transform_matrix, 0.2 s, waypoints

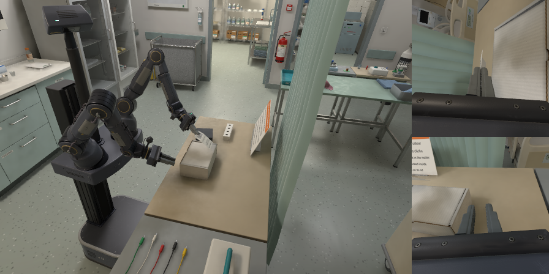R 480 -36 987, 88 31 -37, 33 -94 0, 18. L 509 223 1009, 80 -45 -39, -46 -5 -89, 0. Base. Camera 946 -900 1771, -27 79 -55, 94 34 3
right matrix: 0.351 0.332 0.875 0.480 0.126 -0.943 0.308 -0.036 0.928 0.002 -0.373 0.987; gripper: 0.018
left matrix: -0.382 -0.457 0.803 0.509 -0.891 -0.050 -0.452 0.223 0.247 -0.888 -0.388 1.009; gripper: 0.000
base: 0.000 0.000 0.000

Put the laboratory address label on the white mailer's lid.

right matrix: 0.351 0.333 0.875 0.480 0.126 -0.943 0.308 -0.036 0.928 0.002 -0.373 0.987
left matrix: -0.384 -0.451 0.805 0.528 -0.890 -0.050 -0.452 0.190 0.244 -0.891 -0.383 0.993
